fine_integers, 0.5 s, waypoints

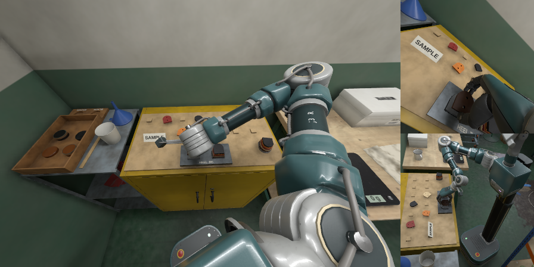R 413 -152 74, -1 0 -100, 91 -41 0, 48, tips 15 15 124, 24 78 125, 6 78 125, -10 43 56, -22 42 51. Base. Head -27 51. Camera 121 -39 559, 56 -28 -78, -45 -89 0
41309,-15224,7411,-26354,-17074,100,4808,1454,1491,12442,2397,7782,12524,616,7815,12535,-1027,4299,5617,-2202,4211,5114,0,0,0,-4714,8869

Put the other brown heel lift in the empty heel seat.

41398,-15271,6159,-26406,-17109,42,3318,1727,4490,11737,2190,6240,12304,649,6412,12139,-1061,4252,5579,-2166,4208,5109,-1,-2,3,-4708,8869
